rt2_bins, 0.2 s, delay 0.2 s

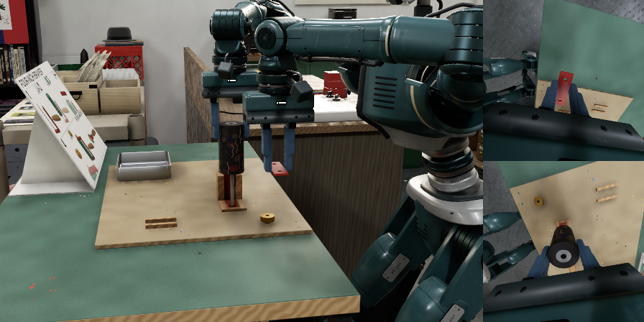R 453 71 170, 0 0 -100, 100 0 0, 50. L 404 290 161, 0 0 -100, 100 0 0, 23. Base. Camera 606 1238 427, -14 -96 -26, -99 15 -1

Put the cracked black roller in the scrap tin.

0 138 110 147 128 128 128 167 128 128 128 128 128 128 228 128 128 128
